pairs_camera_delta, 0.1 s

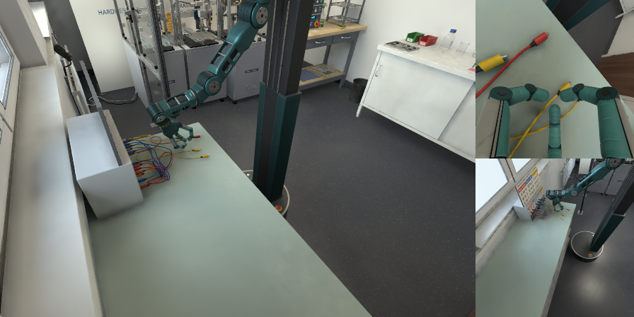R -243 -78 1251, 56 56 61, 56 29 -78, 20, tips 0 -19 136, 16 9 137, -16 9 136. Base. Camera 792, 2 -76 -64

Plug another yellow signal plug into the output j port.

position x=+15 y=+17 z=-6 rotation rx=-0.2 ry=+0.3 rz=-0.1 grip=+1 thumb thumb_x=+0 thumb_y=+0 thumb_z=+0 index index_x=+0 index_y=+0 index_z=+0 middle middle_x=+0 middle_y=+0 middle_z=+0 | base forward=+0 left=+0 turn_left=+0.0
